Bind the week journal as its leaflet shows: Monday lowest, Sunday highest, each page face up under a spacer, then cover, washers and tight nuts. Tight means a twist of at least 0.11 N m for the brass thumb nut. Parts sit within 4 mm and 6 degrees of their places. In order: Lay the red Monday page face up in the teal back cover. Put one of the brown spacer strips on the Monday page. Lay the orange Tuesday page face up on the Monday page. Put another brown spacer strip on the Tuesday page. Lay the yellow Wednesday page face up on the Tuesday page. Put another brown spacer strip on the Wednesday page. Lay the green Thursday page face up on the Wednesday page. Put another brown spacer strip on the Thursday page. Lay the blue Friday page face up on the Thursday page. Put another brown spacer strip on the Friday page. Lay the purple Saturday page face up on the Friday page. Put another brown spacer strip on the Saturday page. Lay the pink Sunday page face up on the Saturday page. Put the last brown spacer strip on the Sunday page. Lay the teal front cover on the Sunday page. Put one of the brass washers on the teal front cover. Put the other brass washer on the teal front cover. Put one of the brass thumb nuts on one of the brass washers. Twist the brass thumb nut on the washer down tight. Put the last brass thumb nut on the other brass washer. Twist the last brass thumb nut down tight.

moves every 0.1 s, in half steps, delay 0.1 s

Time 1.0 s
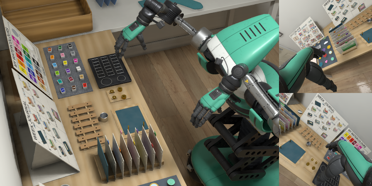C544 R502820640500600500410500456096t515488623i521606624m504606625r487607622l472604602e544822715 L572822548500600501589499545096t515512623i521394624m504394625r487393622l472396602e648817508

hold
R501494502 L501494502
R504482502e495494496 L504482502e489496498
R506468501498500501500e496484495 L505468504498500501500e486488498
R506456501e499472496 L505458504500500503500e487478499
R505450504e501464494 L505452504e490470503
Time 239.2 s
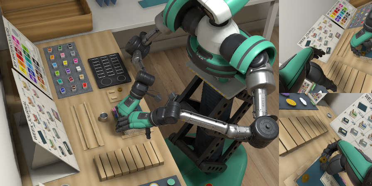C544 R497877586498600501432500427018t515531624i524566626m506562625r490543556l478542551e506851686 L505840544479598508593522471096t515512623i521394624m504394625r487393622l472396602e617816522

R498500501499384498500t500499499i500502500m500503499
R499498498499386498500t500499499
R499498498499388498500t500498500m500501500r500499502l500499501
R499498498499386498500r500498503l500498503
R500498500500384497500
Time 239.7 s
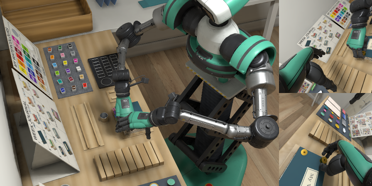C544 R497877586497600501521501402023t516529624i524569626m506566624r490543556l478542551e495838690 L505840544479598508593522471096t515512623i521394624m504394625r487393622l472396602e618816522

R502498499500382497500i500499499r500499504l501499504
R502498499500382497500t500499500m500501500r500499504l501499504
R503498500500382497500r500499504
R503496500502404499500i500499500r500499504l500500503
R503496500503448500500r500500502
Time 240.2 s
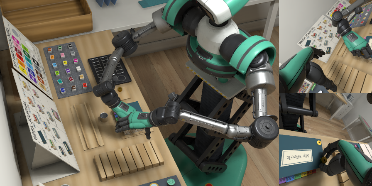C544 R497877586499600498598501481025t515527624i524568625m506567625r490540563l479539557e493833667 L505840544480598508593522471096t515512623i521394624m504394625r487393622l472396602e618816522

Rr500500502
R501500502500498500500l501500501
Rr500500501
hold
hold
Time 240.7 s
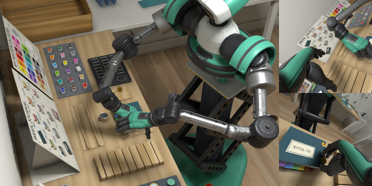C544 R497877586499600498600501504025t515527624i524567625m506567625r490540566l479539559e493831661 L505840544480598508593522471096t515512623i521394624m504394625r487393622l472396602e617816522

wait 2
R498500501500502500500t500502500i500498500m500498500
R500500500500504500500t500504500i500496500m500496500
R500500500500506500500t500504500i500495500
R500500500500514500500t499500500i500495500m500496500
R500500500500550500500t500502499i499500500m500500499
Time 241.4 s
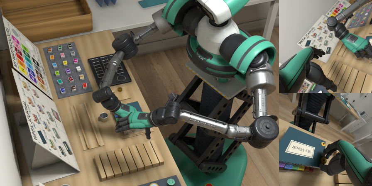C544 R497877586499600498600501501019t516529624i524563625m506564625r490540566l479539559e493831661 L505840544480598508593522471096t515512623i521394624m504394625r487393622l472396602e618816522

R501500502500592500500t500508498i499499499m500498499r500500498l500500499
R500500503500612500500t501513496i499497498m500497498r500500497l500500497
R500500503500616500500t502514496i499495498m500496498
R501500502498614501500t503513496i499493498m500496498r500500497
R501498502497612500500t503513496m500495498r500500497l501501498
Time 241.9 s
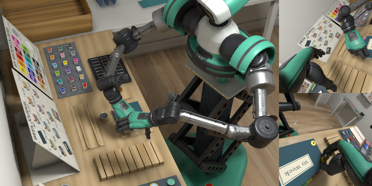C544 R497877586498600500572502430015t514532623i524563625m506561624r490540563l479539557e494837681 L504840544480598509593522471096t515512623i521394624m504394625r487393622l472396602e618816522

R503498500497612500500i499492498l501501498
R503498500498612501500r500500497l501501498
R503498500498614501500t504514496l500500498
R502498499498616501500r500501497l500500498
R502498499498616501500
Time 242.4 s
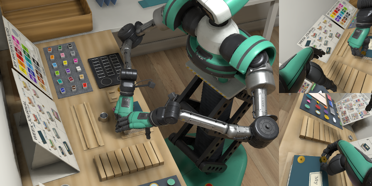C544 R497877586499600501477501403014t513533623i524562625m507561624r490540559l479540554e499842693 L505840544480598509593522471096t515512623i521394624m504394625r487393622l472396602e618816522

R502498499500614503500r500501498l500501498
R500498497500580503500
R500498497501534502500
Rr499501499l500501499
hold
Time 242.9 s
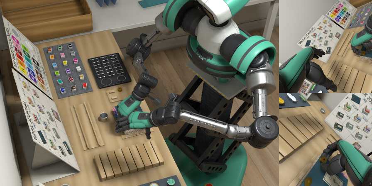C544 R497877586499600500415499448014t513532623i524562625m506561623r490541557l478541551e508853681 L505840544480598508593522471096t515512623i521394624m504394625r487393622l472396602e617816522

hold
hold
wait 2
R500498500500496500500t503509498i499495499m500497500r500501500
R500498497500486500500t500501500i500499500m500499500r500501500e488490511
R500498497500446500500t500499500i500501500m500501500r500499500
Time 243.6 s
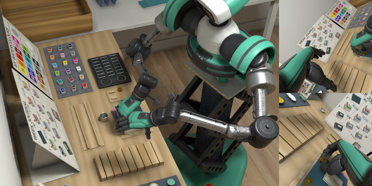C544 R497877586499600501415499447014t514532624i524562625m507561624r490542556l478542551e508853681 L505840544480598508593522471096t515512623i521394624m504394625r487393622l472396602e618816522

R502498499500406500500t500499500i500502500m500502500r500499500
R500500500500388500500t500499500i500502500m500503500
R500500500499384498500
R498498501499386498500t500499499m500501499
R497496500499388498500m500500499
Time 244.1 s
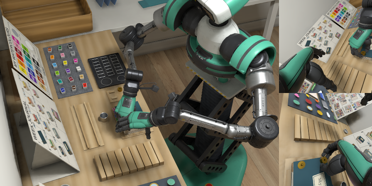C544 R498877586498600501479501402020t514529624i524564625m506564624r490541556l478542551e499842692 L505840544479598508593522471096t515512623i521394624m504394625r487393622l472396602e618816522

R497498500499386498500t500499500i500501500m500501500r500500503l500499501
R499498498499384498500m500501501r500499504
R502498499500382497500t501499501i500501500l500499501
R502498499500382497500i500501500m500501501r500499504l501498505
R502498499500382497500i500501500m500501501r500500504l501499504
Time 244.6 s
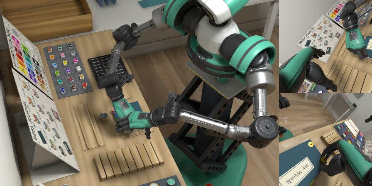C544 R497877586497600499575502434022t514528624i524565625m506565624r490541560l478541552e493835681 L505840544480598508593522471096t515512623i521394624m504394625r487393622l472396602e618816522

R503500500502386499500t501499500i500501500m500501501r500500504
R503498500502426499500r500501503l500500502
R503498500502470499500r500500502
Rr500500502l500500502
hold
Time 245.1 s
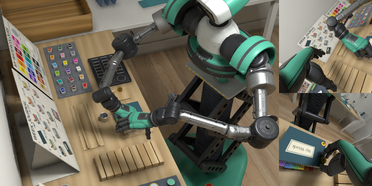C544 R497877585499600498600501503024t515527624i524566625m507566625r490541564l478540556e493831661 L505840543480598509593522471096t515512623i521394624m504394625r487393622l472396602e617816522

Rl500500502
hold
R500500500501502502500t500504500i500495500m500495500l501499502
R500500500500504500500
R501500502500504500500t500504500i500495500m500495500
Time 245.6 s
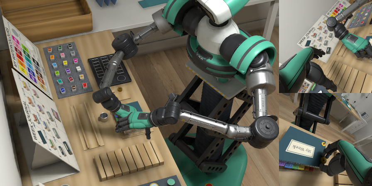C544 R497877586499600499600501504023t515527624i524566625m507566626r490540566l478539559e493831661 L505840544480598509593522471096t515512623i521394624m504394625r487393622l472396602e618816522

R501500502500504500500t500499500i500499500m500499500
R500500500500526500500t501506498i499498499m500498498r500500499l500500499
R500500500500570500500t502513496i499495498m499495497r500500497l500500497
R498500501500604500500t502517495i499493498m499493497l501500497
R500500503498616501500i499493498r500500497e500518606
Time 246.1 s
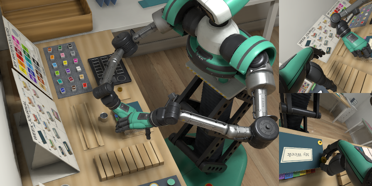C544 R497877585498600499595501468015t514531623i523562625m506560624r490540564l479539558e493833667 L505840543480598509593522471096t515512623i521394624m504394625r487393622l472396602e618816522

R500498503498616501500i499492498r500500497l501501497
R501498502497614500500m500494498
R501500502497612500500r500500497
R503500500497610500500r500500497l500500498e532536544
R503500500500610500500
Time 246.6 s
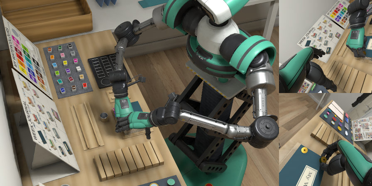C544 R497877586498600500520501402013t514532623i524561625m506559624r490540560l479540555e495837691 L505840544480598509593522471096t515512623i521394624m504394625r487393622l472396602e618816522

R503500500500614500500t504515495r500501497l500500498
R503500500498618501500
R503498500500618503500
R502498499500604503500t504514496i498492497r500501499l500501499
R502498499501560502500
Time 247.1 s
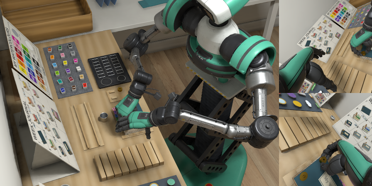C544 R497877586499600500425500434013t514532623i524561625m506559624r490541557l479540552e505850687 L505839544480598508593522471096t515512623i521394624m504394625r487393622l472396602e617816522

R502498499501520502500
Rr499501499l500501499
hold
hold
hold
hold
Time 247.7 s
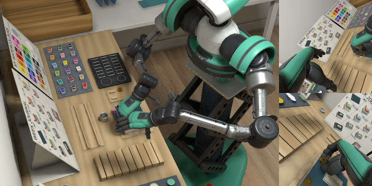C544 R497877586499600500415499448014t514531624i523561625m506559624r490542556l478542551e508853681 L505840544480598508593522471096t515512623i521394624m504394625r487393622l472396602e617816522

R502498499500496500500t503510497i499495498m500496498
R502498499500484500500t501502500i500499500m500499500
R499498498500446500500t500499500i500501500m500501500
R500498497502406499500t500499500i500501500m500502500
R500500500502388499500t500499500i500502500m500503500
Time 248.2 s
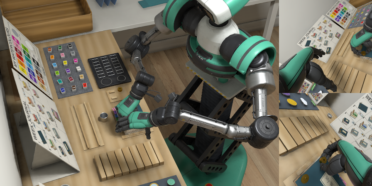C544 R497877586498600501433500426017t515529624i523563625m506560625r490542556l478542551e506851684 L505840544479598509593522471096t515512623i521394624m504394625r487393622l472396602e617816522

R500500500499384498500t499498500i500502500m500503500
R500498500498386497500i500502500
R498498501499388498500t499498500
R498498501499388498500t500499500i500501500m500503500r500498502l500499501
R499498498499386498500t501500500i500501500r500498506l501498505
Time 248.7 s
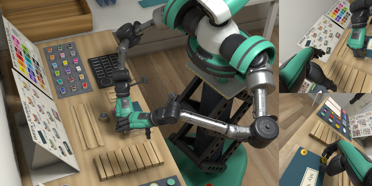C544 R497877586497600501531502405022t514527624i523565625m506563625r490542556l478542551e496839691 L505840544479598508593522471096t515512623i521394624m504394625r487393622l472396602e618816522

R500500497500382497500i500501500
R502500499500382497500t501500500
R503498500500382497500m500501500r500500502l500500502
R503498500502388499500r500500502l500500502
R501498502502426499500
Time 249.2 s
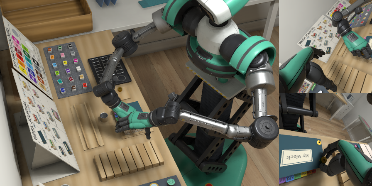C544 R497877586498600498596501471024t515527624i523566625m506566625r490540562l479540556e493834670 L505840544480598508593522471096t515512623i521394624m504394625r487393622l472396602e617816522

R501498502503470500500r500500502l500500502
Ri500501500r500500502
Rr500500502
R498500501500500500500t500501500i500498500m500499500l501500501
R500500500500502500500t500504500i500496500m500496500
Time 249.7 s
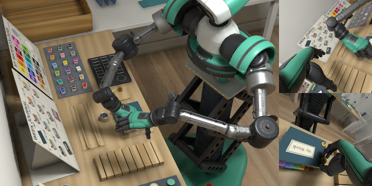C544 R497877586499600499600501504024t515527624i523567625m506567625r490540565l478540559e493831661 L505839544480598508593522471096t515512623i521394624m504394625r487393622l472396602e617816522

R500500500500504500500i500496500
R500500500500506500500t500504500i500495500m500496500
R500500500500510500500t500501500i500499500m500501500
R500500500500546500500t501507498i500497499m500498499r500500499l500500499
R500502500500590500500t501513496i499494498m500496498r500500497l500500497
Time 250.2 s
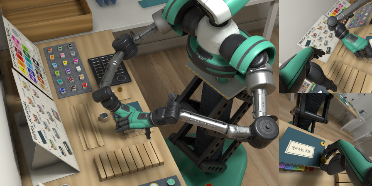C544 R497877585499600499600501495018t515530624i524563626m506563625r490540566l479539559e493832662 L505840544480598509593522471096t515512623i521394624m504394625r487393622l472396602e617816522

R500500503500612500500t502516495i499493498m500494498
R501500504498616501500t503516495i499492497m500494498r500500497e505516605
R501500502497616500500i499491497r500500497l501501498
R501500502497614500500t504514496l501501498
R503500500497612500500r500500497l501501498
